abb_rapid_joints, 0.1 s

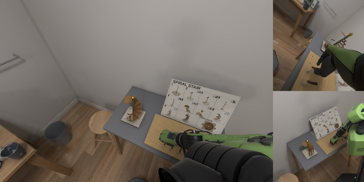R joints -59 67 130 -28 36, 245 -300 98, 7 -15 -99, 86 50 -1, 5, tips 15 32 124, 15 61 125, 6 44 74, -10 40 66. Torso joints 816. Base. Head -29 46. Camera 121 -39 773, 61 -33 -72, -48 -88 0
MoveAbsJ [-58.6,66.8,129.7,-28.0,36.4], vmax, fine, tool0;
g_MoveTo 5.3;
Set_thumb [14.8,32.0,124.5];
Set_index [15.5,60.9,125.1];
Set_middle [6.2,43.7,74.3];
Set_ring [-10.0,40.4,66.1];
Set_torso [816.5];
Set_base [0.0,0.0,0.0];
Set_head [-28.6,45.9];

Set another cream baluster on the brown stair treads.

MoveAbsJ [-57.5,61.8,126.3,-22.8,32.1], vmax, fine, tool0;
Set_thumb [14.5,32.2,123.9];
Set_index [15.2,60.9,125.1];
Set_middle [6.2,43.7,74.4];
Set_ring [-10.0,40.4,66.4];
